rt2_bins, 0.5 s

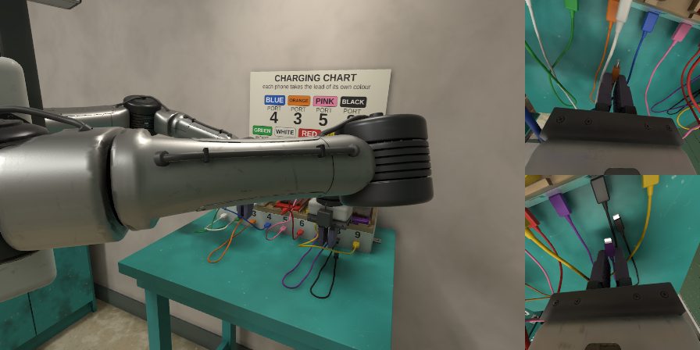R 614 -252 59, 5 1 -100, 19 -98 0, 11. L 547 -28 85, 5 2 -100, 33 -95 0, 8. Base. Camera 16 -554 383, 73 64 -24, 66 -75 3

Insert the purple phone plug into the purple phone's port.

0 159 105 151 127 128 145 240 162 111 184 128 128 118 255 128 128 128
